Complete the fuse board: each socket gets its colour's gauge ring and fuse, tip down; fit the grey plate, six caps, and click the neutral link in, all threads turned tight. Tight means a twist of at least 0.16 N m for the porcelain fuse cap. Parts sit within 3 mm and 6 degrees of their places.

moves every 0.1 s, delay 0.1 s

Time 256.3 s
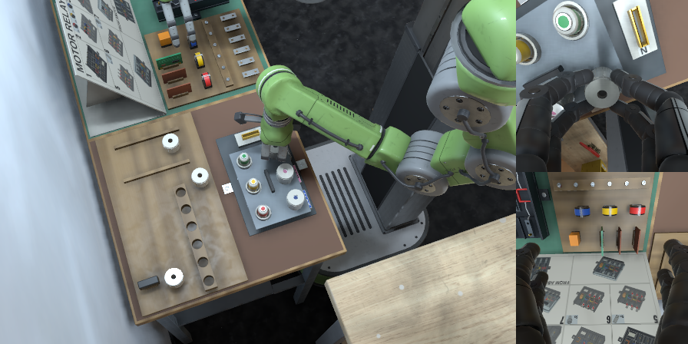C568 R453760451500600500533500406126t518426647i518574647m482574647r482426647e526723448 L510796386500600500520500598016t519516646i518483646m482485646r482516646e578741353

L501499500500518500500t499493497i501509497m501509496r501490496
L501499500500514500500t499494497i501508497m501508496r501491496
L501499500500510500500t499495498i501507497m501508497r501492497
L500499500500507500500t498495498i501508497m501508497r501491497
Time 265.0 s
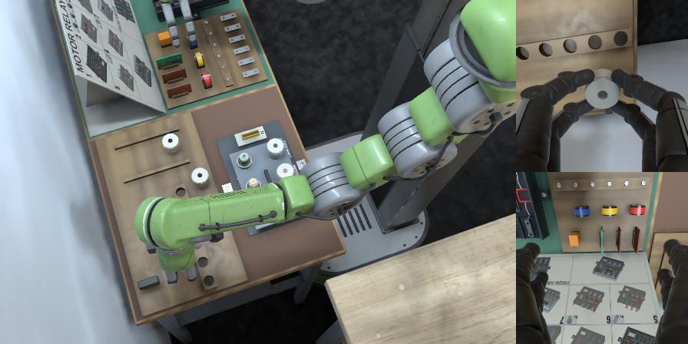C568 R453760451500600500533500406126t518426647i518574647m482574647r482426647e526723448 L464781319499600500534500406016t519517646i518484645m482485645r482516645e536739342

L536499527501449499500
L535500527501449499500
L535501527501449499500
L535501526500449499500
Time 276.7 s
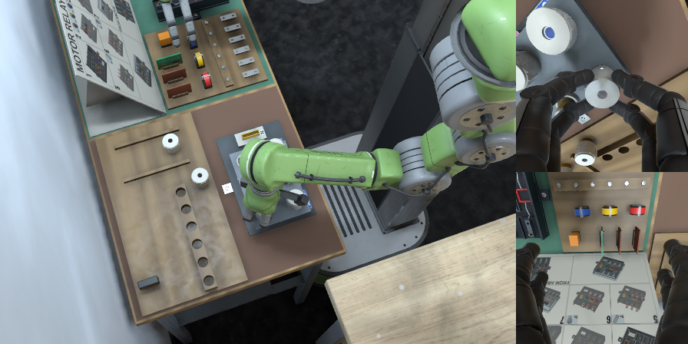C568 R453760451500600500533500406126t518426647i518574647m482574647r482426647e526723448 L502795349500600500446500416017t519517645i518484646m482484646r482516645e578748354

L501498500500557501500
L501498500500557500500
L501499500499557500500
L501498500500557501500
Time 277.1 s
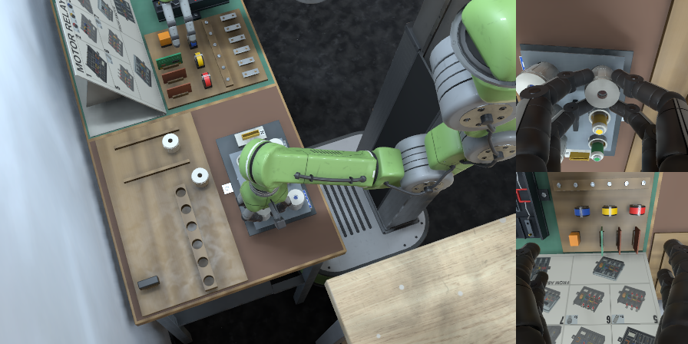C568 R453760451500600500533500406126t518426647i518574647m482574647r482426647e526723448 L502795349500600500401500484017t519517645i518484646m482484646r482516645e578746354

L501498500500558501500
L501499500500558501500
L501498500500557500500
L501498500500557500500
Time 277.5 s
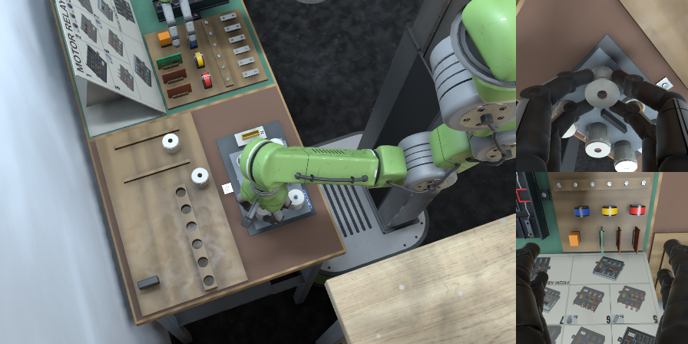C568 R453760451500600500533500406126t518426647i518574647m482574647r482426647e526723448 L502795349500600500423500564017t519517645i518484646m482484646r482516645e579744354

L501499500500557501500
L501498500500555501500t499492497i501513495m501513495r501488495
L501498500500547500500t500497499i500504499m500504499r500496499
L501498500500537500500t500501500i500499500m500499500r500501500
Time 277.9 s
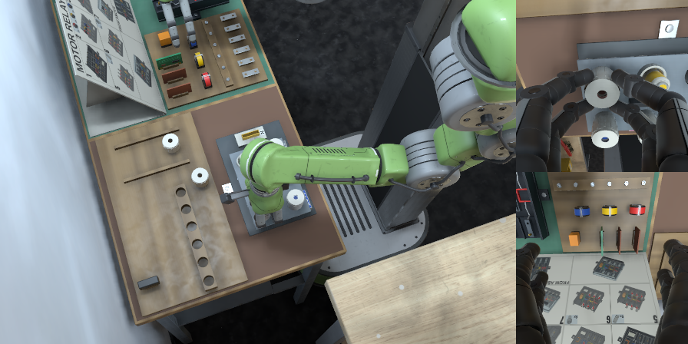C568 R453760451500600500533500406126t518426647i518574647m482574647r482426647e526723448 L502795349500600500491500600018t519517646i518483646m482484646r482516646e579741354

L501499500500521500500t500501500i500499500m500499500r500501500
L501499501500507500500t500502500i500499500m500498500r500501500
Lt500502500i500498500m500498500r500501500
L501499500t500503500m500497500r500502500
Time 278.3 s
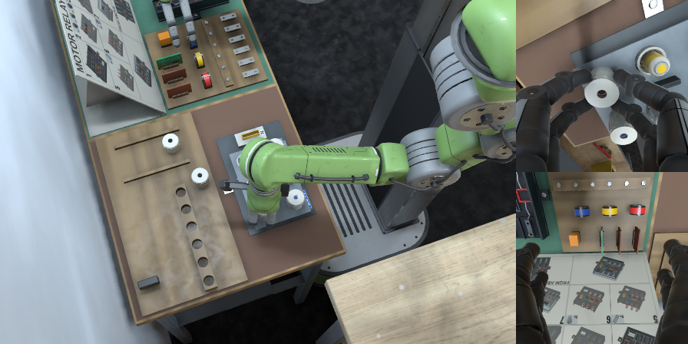C568 R453760451500600500533500406126t518426647i518574647m482574647r482426647e526723448 L502795349500600500510500600024t519520646i518480646m482481646r482519646e579740354

Lt500501499i500498499m500498499r500502499
L501500500500498500500
L501500500500486500500i500499500
L501500500500472500500t500500501m500499500r500501500
L501499500500458501500t500502501i500499501m500498501r500502501
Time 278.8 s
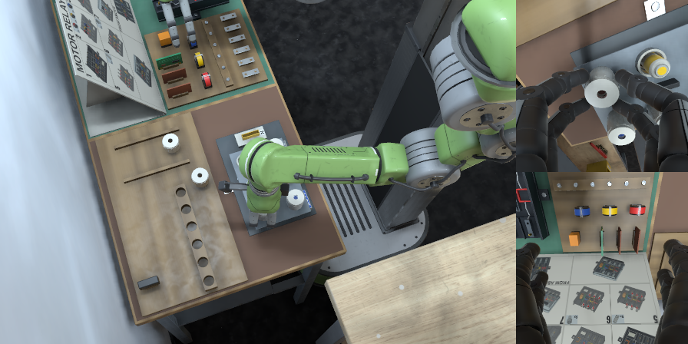C568 R453760451500600500533500406126t518426647i518574647m482574647r482426647e526723448 L502795349500600500496500600026t519520645i518479646m482479646r482520645e579741354

L501499500500448500500i500498500m500497501r500503501
L501499500500444500500t499502501
L501500500500443500500t499502501
L502500500500443500500i500499500
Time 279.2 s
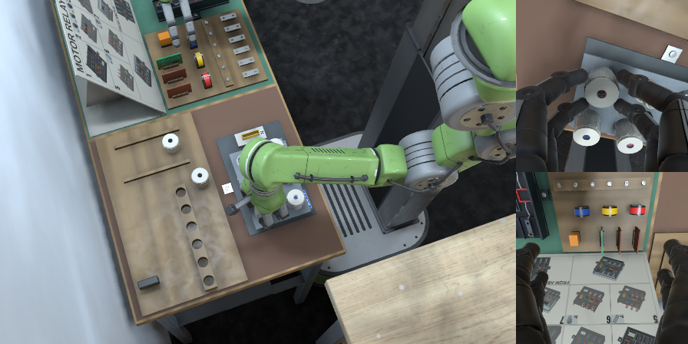C568 R453760451500600500533500406126t518426647i518574647m482574647r482426647e526723448 L502795349500600500428500569030t519523646i518477646m482477646r482523646e579744354

L501499500500443500500
L501499500500443500500i500500501
L501500500500443500500
L501500500500443500500
